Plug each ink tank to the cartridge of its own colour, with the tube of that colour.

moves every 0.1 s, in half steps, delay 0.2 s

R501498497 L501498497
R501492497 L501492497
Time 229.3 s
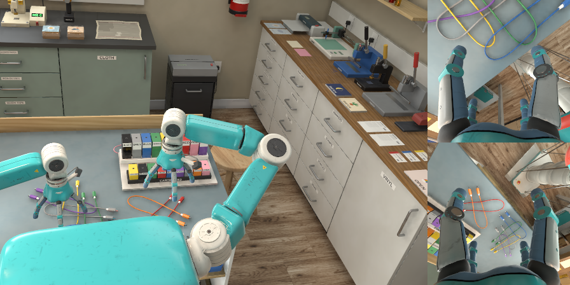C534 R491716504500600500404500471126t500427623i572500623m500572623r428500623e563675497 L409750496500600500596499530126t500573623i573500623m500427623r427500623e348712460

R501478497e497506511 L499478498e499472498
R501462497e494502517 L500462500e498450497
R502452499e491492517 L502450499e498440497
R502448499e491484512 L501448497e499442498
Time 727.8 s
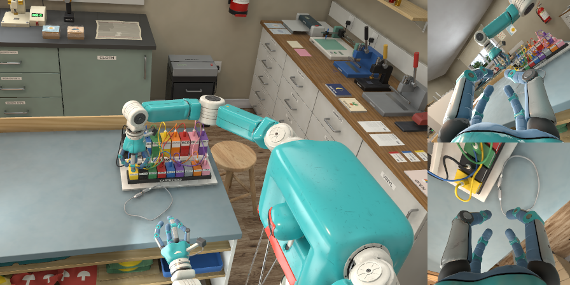C534 R457748551500600500510500400038t500474623i526500623m500526623r474500623e521700586 L495736479468474591594500533031t500522623i522500623m500478623r478500623e549726374

R502570499
R503546501
R503522501
R503506501
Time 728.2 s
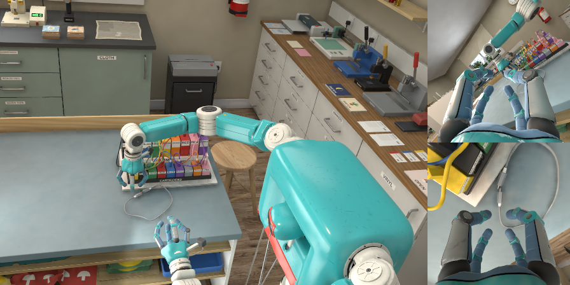C534 R457765551500600500513500401038t500474623i526500623m500526623r474500623e522707584 L495736480468474591594500533031t500522623i522500623m500478623r478500623e549726374

hold
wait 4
R500494500
hold
hold
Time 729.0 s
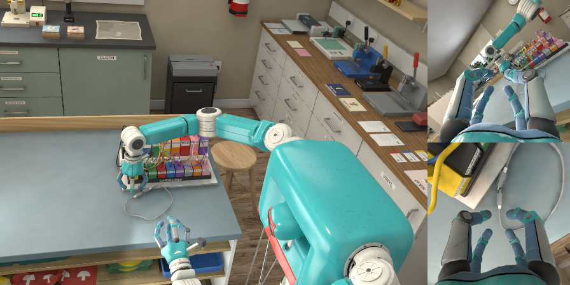C534 R457766551500600500513500401038t500474623i526500623m500526623r474500623e522708584 L495736480468474591594500533031t500522623i522500623m500478623r478500623e549726374

R503498501
R503500501498500501500
R507514505495504507500
R513528506492508514500
R512544505494506513500
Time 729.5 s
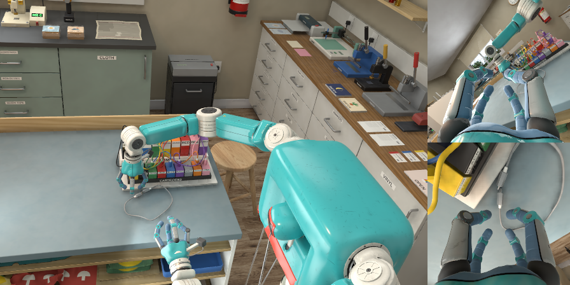C534 R457767551498600499511499401038t500474623i526500623m500526623r474500623e523708585 L495736480468474591594500533031t500522623i522500623m500478623r478500623e549726374

R508552502496504509500
R504546500
R501532502
R501514502
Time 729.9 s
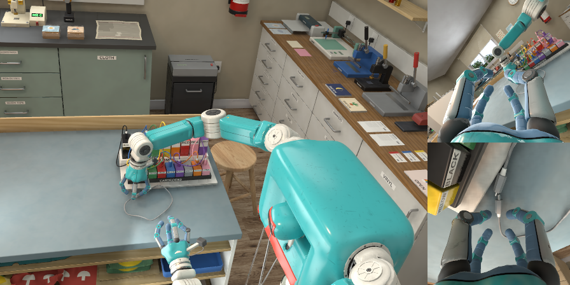C534 R459776552491599495508496400038t500474623i526500623m500526623r474500623e528713588 L495736480468474591594500533031t500522623i522500623m500478623r478500623e549726374

R503502501
hold
Ri501500501
R502500499500498500500
R503500501495492496500
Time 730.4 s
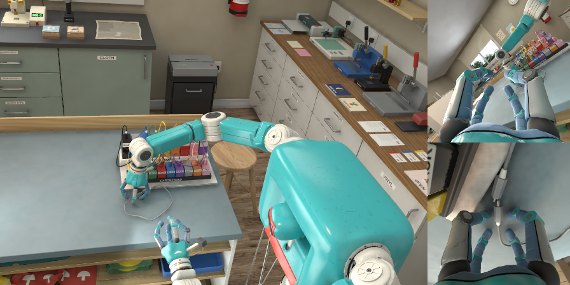C534 R459779552491599495508496400038t500474623i525500622m500526623r474500623e527714587 L495736480468474591594500533031t500522623i522500623m500478623r478500623e549726374

R503500501492486491500i502500501
R501498502491482489500
R502498499491480489500
R502498499491480489500i500500501
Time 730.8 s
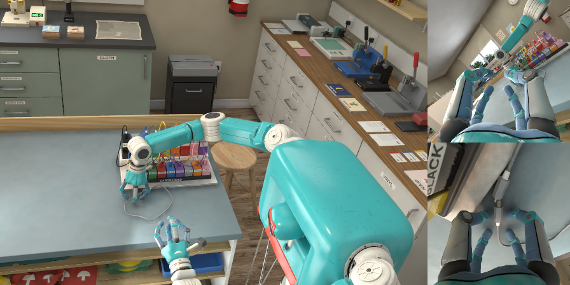C534 R459779552498599490518490402038t500475623i526500623m500526623r474500623e526714586 L495736480468474591594500533031t500522623i522500623m500478623r478500623e549726374

R502498499492482491500i499500500
R502498499496490493500
R501498497498496497500t500499500
hold
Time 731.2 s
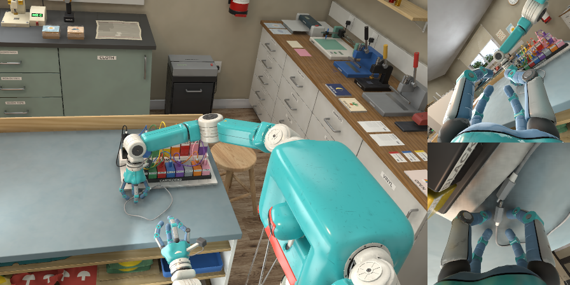C534 R459779552505599486527486405038t500475623i526500624m500526623r474500623e524714584 L495736480468474591594500533031t500522623i522500623m500478623r478500623e549726374

Rt500503500i495500499m500496500r504500500
Rt500511500i487500499m500489500r511500500
Ri488500500m500489500r511500500
Ri494500500m500493500r507500500
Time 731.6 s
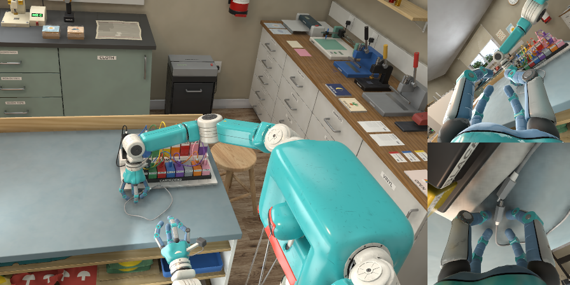C534 R459779551505599486527485405026t500481623i519500623m500520623r480500623e524714583 L495736480468474591594500533031t500522623i522500623m500478623r478500623e549726374

Rt500502498i495500497m500495497r505500497
Rt500505496i488500493m500491494r509500494
Rt500508495i484500491m500487492r513500492
Rt500510496i484500492m500488494r512500494
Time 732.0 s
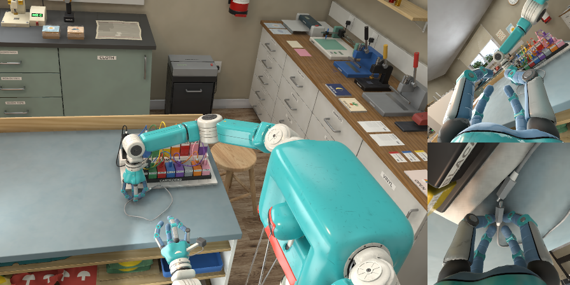C534 R459779551505599486527485405013t500485621i515500622m500511619r488500620e524714583 L495736480468474591594500533031t500522623i522500623m500478623r478500623e549726374

Rm500492497
hold
R501498502
Rm500492496
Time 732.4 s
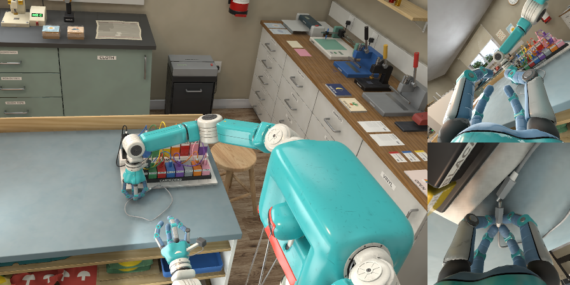C534 R459779551505599486527485405010t500486622i515500622m500509619r490500620e524714583 L495736480468474591594500533031t500522623i522500623m500478623r478500623e549726374

hold
R503496501
R503478501
R502456499500502500500
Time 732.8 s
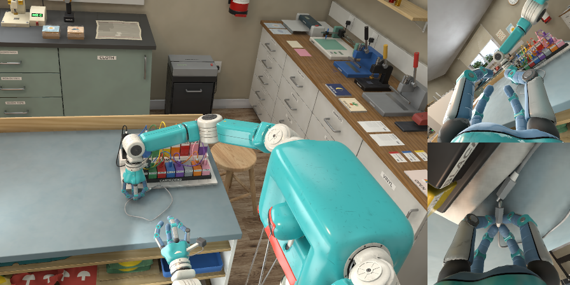C534 R459778552506599486527485405009t500486622i515500622m500508619r490500620e524714583 L495736480468474591594500533031t500522623i522500623m500478623r478500623e549726374

R502428495503510501500
R503410489506520499500
R504404479509536500500
R506406469513550499500
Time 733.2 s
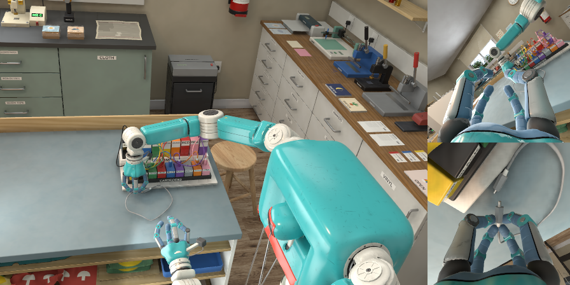C534 R459765550505599488520487403009t500486622i515500622m500508619r490500620e524708586 L495736480468474591594500533031t500522623i522500623m500478623r478500623e549726374

R506406467514556501500e484456495
R506408467511558503500e485458495
R507410468508560507500e486468492
R506410469506560510500
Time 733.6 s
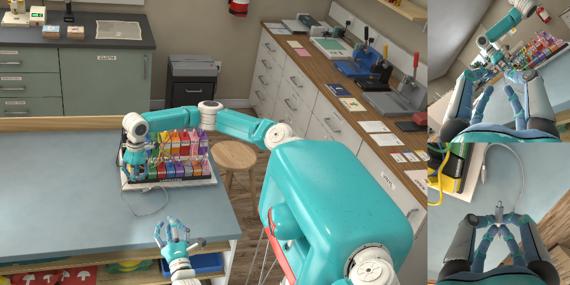C534 R460743543499600497475497403009t500486622i515500622m500508619r490500620e521699585 L495736480468474591594500533031t500522623i522500623m500478623r478500623e549726374

R504410470501560513500
R504410470497558515500e494462497
R504410470493558516500e495448498
R504410470491558517500e496454498
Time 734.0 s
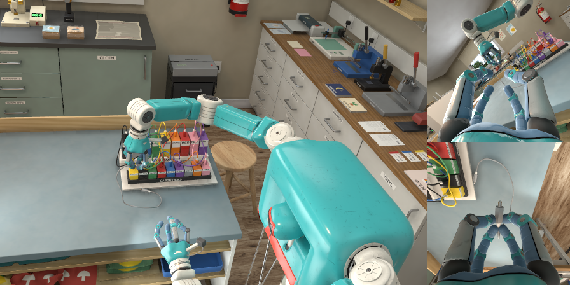C534 R461726537490599500441494420009t500486622i515500622m500508619r490500620e519692584 L495736480468474591594500533031t500522623i522500623m500478623r478500623e549726374

R505412472489556518500e497452495 Le500498500
R503410473486556520500e496454493
R504412475483556519500e499456494
R504412475481554520500e501448493
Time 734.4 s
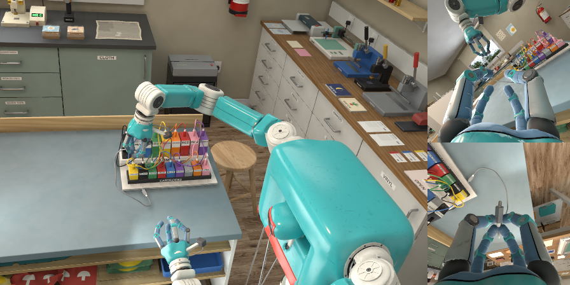C534 R461707531476597499415478453009t500486622i515500622m500508619r490500620e518682583 L495736480468474591594500533031t500522623i522500623m500478623r478500623e549726374

R504412479479552519500e500456491
R504410482477552520500e500466491
R503412485475550521500e503464494
R503410485472550523500e509454495
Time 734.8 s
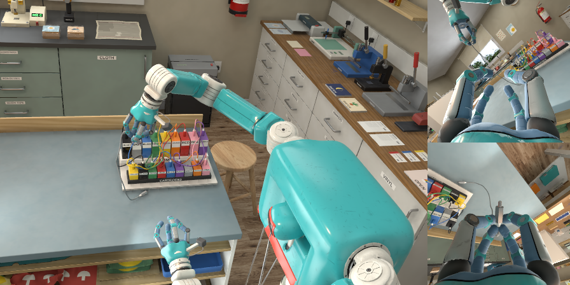C534 R461688526461592497408461493009t500486622i515500622m500508619r490500620e518672581 L495736480468474591594500533031t500522623i522500623m500478623r478500623e549726374

R505416488471546521500e509458495
R505422488471542519500
R502438492478532515500
R502456495485522511500
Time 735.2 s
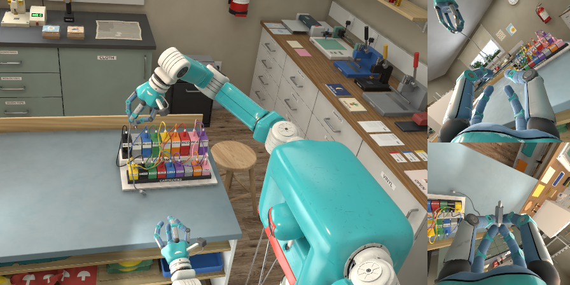C534 R461670523446584495420451533009t500486622i515500622m500508619r490500620e519664580 L495736480468474591594500533031t500522623i522500623m500478623r478500623e549726374

R501476497491512505500
R502492499497504502500
R503496501
hold
